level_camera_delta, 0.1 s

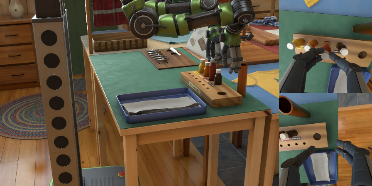R 336 422 1345, 0 100 0, 23 0 -97, 53, tips 0 -35 145, 12 34 147, -12 34 146. L 315 452 1556, -2 100 7, 23 7 -97, 12, tips 0 17 144, 12 -12 146, -12 -13 146. Base. Camera 1389, -1 36 93, 100 3 0

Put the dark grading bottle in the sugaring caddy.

R500500500500500500501i500500500m500500500 L501502500500500500488t500489496i500509496m500510496 B500500500
